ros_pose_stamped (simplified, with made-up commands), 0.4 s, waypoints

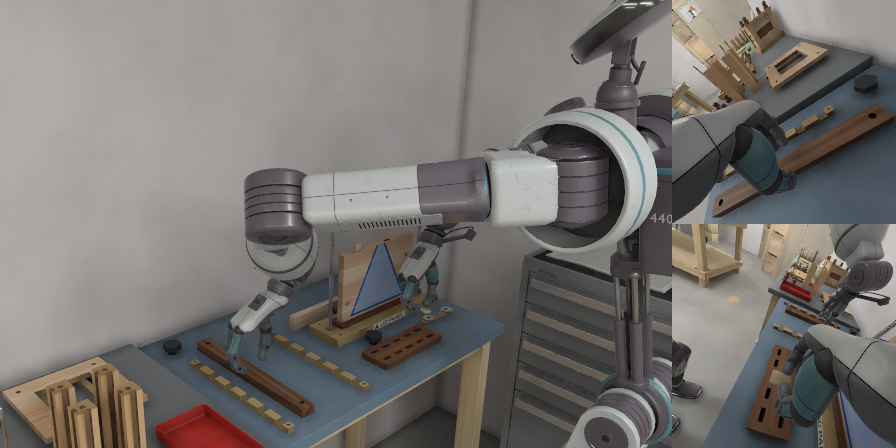R 482 -54 103, -15 2 -99, 11 99 0, 6, tips 24 38 133, 27 73 135, 9 56 79. L 655 360 53, 1 0 -100, -2 -100 0, 48, tips 21 -24 154, 30 -92 155, 6 -93 154. Base. Camera -467 1262 894, 65 -68 -33, -72 -70 3
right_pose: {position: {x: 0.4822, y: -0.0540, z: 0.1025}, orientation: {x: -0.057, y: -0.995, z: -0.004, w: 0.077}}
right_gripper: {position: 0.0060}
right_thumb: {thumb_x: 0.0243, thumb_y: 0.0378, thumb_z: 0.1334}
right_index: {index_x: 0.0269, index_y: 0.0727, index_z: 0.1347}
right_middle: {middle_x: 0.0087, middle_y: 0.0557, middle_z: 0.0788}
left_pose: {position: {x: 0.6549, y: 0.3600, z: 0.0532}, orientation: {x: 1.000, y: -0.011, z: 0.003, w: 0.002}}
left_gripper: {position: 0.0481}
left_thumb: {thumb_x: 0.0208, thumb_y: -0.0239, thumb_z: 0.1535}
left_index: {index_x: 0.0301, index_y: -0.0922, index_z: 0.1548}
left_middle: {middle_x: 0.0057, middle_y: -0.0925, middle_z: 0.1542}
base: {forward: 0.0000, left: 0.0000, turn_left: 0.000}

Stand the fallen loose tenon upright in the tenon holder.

right_pose: {position: {x: 0.4844, y: 0.0739, z: 0.1450}, orientation: {x: -0.011, y: -0.998, z: -0.001, w: -0.057}}
right_gripper: {position: 0.0000}
right_thumb: {thumb_x: 0.0249, thumb_y: 0.0438, thumb_z: 0.1310}
right_index: {index_x: 0.0279, index_y: 0.0686, index_z: 0.1337}
right_middle: {middle_x: 0.0087, middle_y: 0.0553, middle_z: 0.0794}
left_pose: {position: {x: 0.6553, y: 0.3600, z: 0.0540}, orientation: {x: 1.000, y: -0.011, z: 0.004, w: 0.002}}
left_gripper: {position: 0.0477}
left_thumb: {thumb_x: 0.0210, thumb_y: -0.0242, thumb_z: 0.1534}
left_index: {index_x: 0.0300, index_y: -0.0924, index_z: 0.1550}
left_middle: {middle_x: 0.0057, middle_y: -0.0926, middle_z: 0.1542}
base: {forward: 0.0000, left: -0.0001, turn_left: 0.000}
